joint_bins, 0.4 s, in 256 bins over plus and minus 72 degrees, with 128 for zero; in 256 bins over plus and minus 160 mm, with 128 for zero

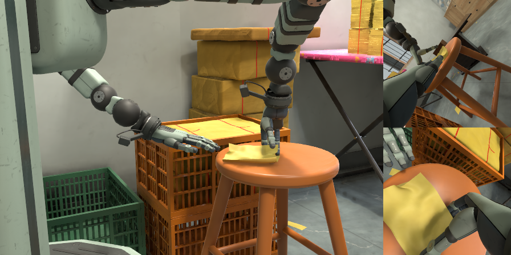R joints 94 68 59 97 51 2 -80, 410 -372 461, -42 -9 -90, 86 30 -43, 55, tips 14 -24 97, 17 43 105, 4 43 104, -11 46 102. L joints 73 3 50 87 -12 10 -104, 366 -176 422, 8 -36 -93, -10 93 -36, 25, tips 47 -87 62, 22 -120 81, 4 -129 86, -14 -121 81. Torso joints 409. Camera -587 -531 748, 92 33 -22, 33 -94 -2

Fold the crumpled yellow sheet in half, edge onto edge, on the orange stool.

128 128 128 128 128 128 128 180 128 128 128 128 128 128 128 128 128 128 128 128 124 120 129 117 129 126 131 79 128 128 128 128 128 128 128 128 128 128 128 128 128
